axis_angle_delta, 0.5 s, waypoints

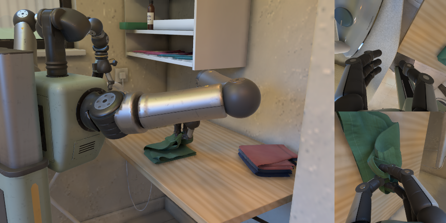R 480 -177 86, 21 57 -80, 27 75 60, 2, tips 0 -13 146, 23 -15 139, 0 7 145, -23 -10 139. L 451 252 215, 4 0 -100, 1 -100 0, 40, tips 0 30 145, 23 -28 147, 0 -28 147, -23 -28 147. Camera -492 -871 499, 76 60 -26, 62 -78 1

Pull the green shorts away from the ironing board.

right position: -0.4 -1.2 -2.4; rotation: 0.93 -0.36 0.02 4.7; gripper: 0.0; thumb: 0.0 0.5 -0.2; index: 0.0 -0.1 -0.1; middle: 0.0 -0.6 -0.3; ring: 0.0 -0.1 0.0
left position: 0.0 0.0 0.0; rotation: -0.69 -0.40 0.60 0.1; gripper: 4.0; thumb: 0.0 0.0 -0.1; index: 0.0 0.0 0.0; ring: 0.0 0.0 0.0
